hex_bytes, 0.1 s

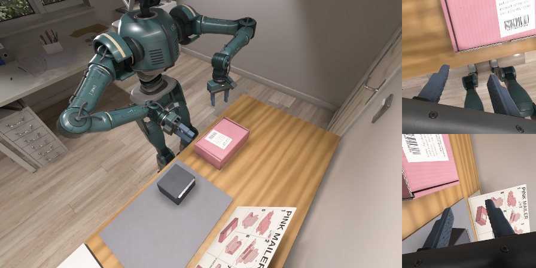R -58 634 527, 80 37 -46, 29 -93 -24, 50. L 84 609 734, 4 100 -4, -91 3 -40, 60. Base. Camera 1621, -1 76 65, 100 1 0

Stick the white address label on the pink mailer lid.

done
